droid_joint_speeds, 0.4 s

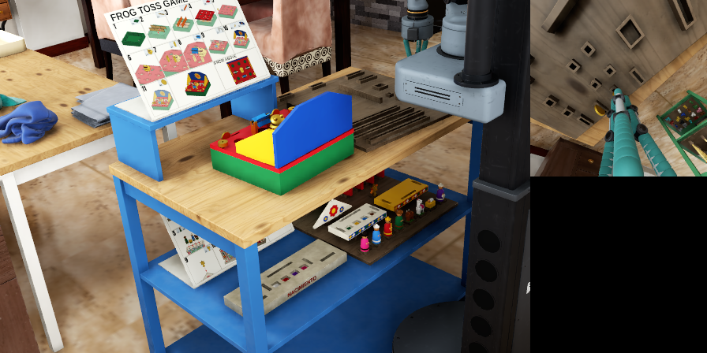R joints 54 -16 64 81 -11 40 -131, 498 -398 57, 0 -1 -100, 99 -11 0, 10. Torso joints 854. Base. Camera -753 1335 816, 68 -57 -46, -67 -74 -8

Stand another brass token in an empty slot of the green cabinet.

[0.07, -0.46, -0.46, 0.62, 0.05, -0.19, 0.39, 1.00, 0.001, 0.000, 0.000, 0.000]
